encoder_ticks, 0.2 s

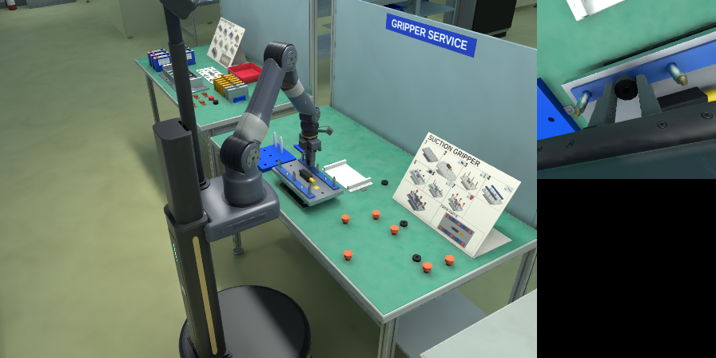R joints -23 47 97 0 36 -154, 447 168 96, 0 0 -100, -5 -100 0, 28. Torso joints 582. Base. Camera -480 -1325 1140, 37 76 -54, 88 -47 -5
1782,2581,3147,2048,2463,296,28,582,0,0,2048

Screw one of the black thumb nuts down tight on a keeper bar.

1782,2587,3145,2048,2459,367,0,582,0,0,2048
